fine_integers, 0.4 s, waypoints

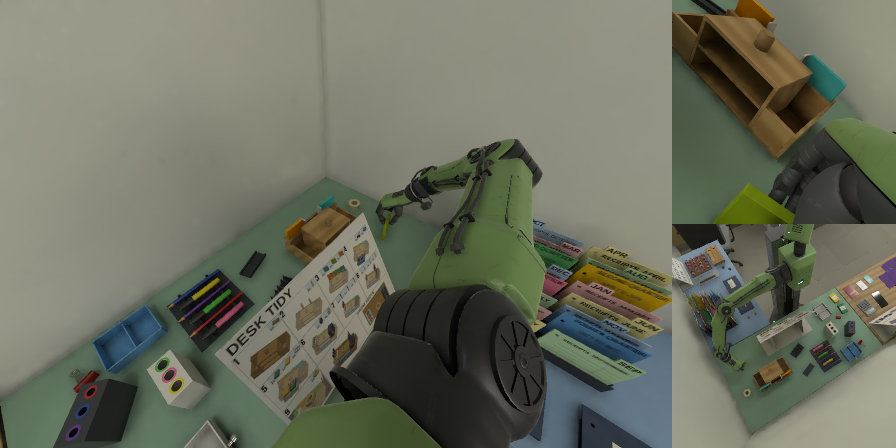R 348 -632 71, 0 0 -100, 94 34 0, 13, tips 15 34 125, 24 60 125, 6 62 125, -10 41 66. Base. Head -49 46. Camera 103 -61 662, 46 -52 -72, -75 -66 0
34766,-63205,7074,-18074,-25682,66,1251,1536,3358,12455,2380,6045,12547,618,6174,12502,-993,4053,6619,0,0,0,-8509,8003

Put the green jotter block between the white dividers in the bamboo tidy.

34760,-63204,7068,-18079,-25685,77,464,1535,3560,12388,2405,5830,12486,618,5412,12508,-992,3974,6691,-1,1,-1,-8506,8003
